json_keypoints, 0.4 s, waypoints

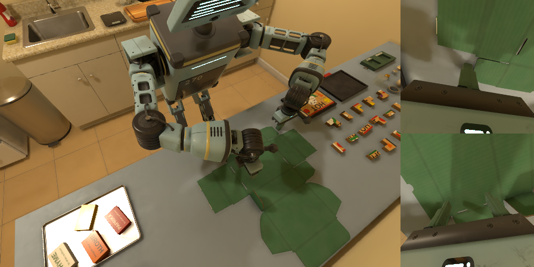R 569 -68 905, 1 14 -99, 99 -13 -1, 80. L 475 212 872, 0 0 -100, -3 -100 0, 0. Base. Camera 747 -371 1584, -50 27 -82, 50 87 -2
{"right": {"points": [568.0, -84.8, 1023.5, 519.5, -61.4, 905.2, 618.5, -74.6, 904.1]}, "left": {"points": [475.4, 211.3, 992.0, 475.2, 201.7, 872.0, 475.7, 221.7, 872.0]}, "base": [0.0, 0.0, 0.000]}

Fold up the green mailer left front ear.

{"right": {"points": [573.2, -85.4, 991.4, 519.0, -67.1, 872.7, 627.9, -69.4, 872.6]}, "left": {"points": [475.9, 210.2, 988.7, 474.9, 201.1, 868.6, 475.5, 221.1, 868.8]}, "base": [-0.3, 0.0, 0.000]}
